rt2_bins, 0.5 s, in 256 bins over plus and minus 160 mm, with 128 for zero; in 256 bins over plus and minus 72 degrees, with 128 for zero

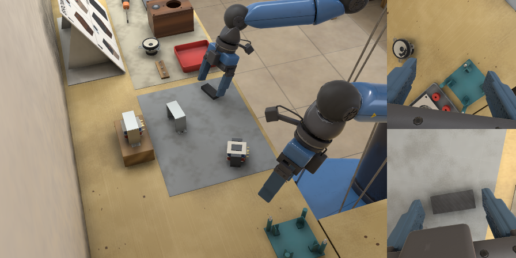R 445 -330 34, 40 6 -92, 14 -99 0, 84. L 563 152 181, 42 -6 -91, -84 -41 -36, 94. Camera 943 532 908, -30 -61 -73, -88 47 -2

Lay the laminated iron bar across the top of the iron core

0 131 128 116 128 128 128 28 128 128 128 128 128 128 0
